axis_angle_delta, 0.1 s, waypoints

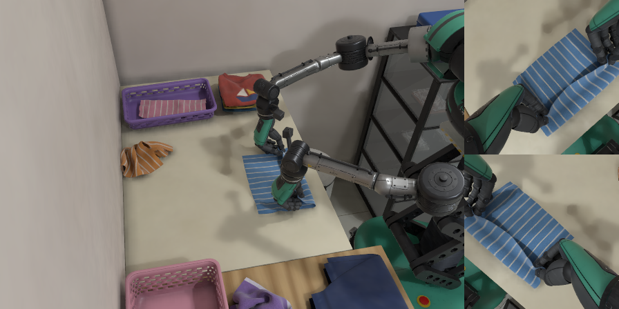R 563 -203 788, -64 9 -77, 77 17 -62, 0, tips 15 41 124, 23 51 126, 4 49 126, -13 46 122, -28 49 110. L 568 -9 792, -62 -7 -78, -78 18 60, 0, tips 13 -37 125, 18 -50 125, 4 -50 126, -13 -47 122, -28 -49 109. Base. Camera 919 782 1772, -14 -71 -69, -98 20 0

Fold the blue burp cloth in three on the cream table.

right position: 0.2 0.0 -0.6; rotation: -0.26 0.97 0.00 2.3; gripper: 0.0; thumb: 0.3 2.4 -1.1; index: -0.4 -1.5 -0.7; middle: 0.1 -0.8 -0.5; little: 0.0 0.0 0.0
left position: 0.3 -0.1 -0.6; rotation: 0.20 0.98 0.00 2.5; gripper: 0.0; thumb: 0.5 -2.7 -1.2; index: 0.2 1.5 -0.6; middle: 0.1 0.7 -0.4; little: 0.0 0.0 0.0
base: 0.0 0.0 0.0
